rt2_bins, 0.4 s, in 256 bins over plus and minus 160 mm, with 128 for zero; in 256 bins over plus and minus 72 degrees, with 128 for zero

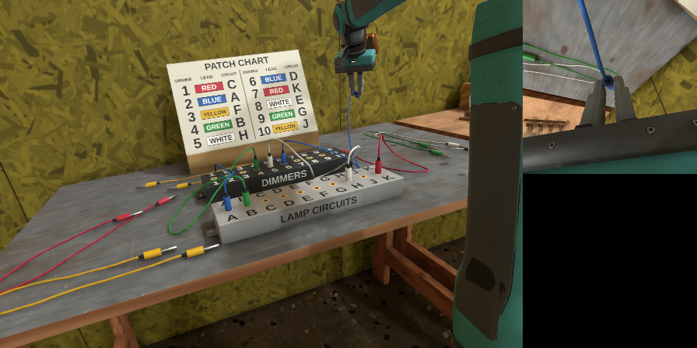R 655 -399 192, 18 -32 -93, 88 47 1, 12. Camera 4 355 312, 81 -46 -36, -53 -84 -11

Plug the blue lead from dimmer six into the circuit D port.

0 78 191 134 147 136 101 255
